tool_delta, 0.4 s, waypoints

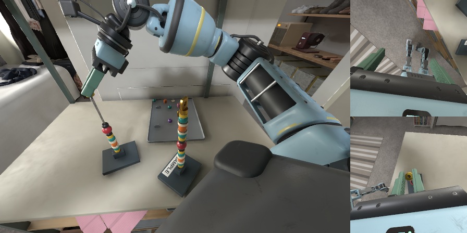R -217 151 284, -61 73 -31, -46 -1 89, 18. L -267 175 -63, 0 100 0, 73 0 68, 110. Base. Head -43 40. Camera 462, 0 65 76, 100 0 0

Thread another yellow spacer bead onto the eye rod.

R472499530500500500495 B500500500 E501500
